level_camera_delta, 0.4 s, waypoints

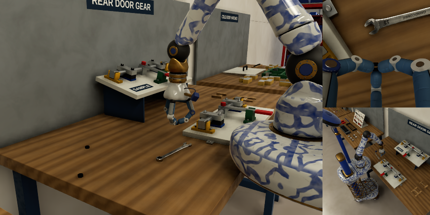R 53 311 920, -1 100 1, -99 -1 -10, 8, tips 0 -13 132, 10 6 132, -10 6 132. Base. Camera 376, 0 26 96, 100 0 0

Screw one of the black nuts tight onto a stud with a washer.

R551490533500443499492t500504498i494497496m506497496 B500500500
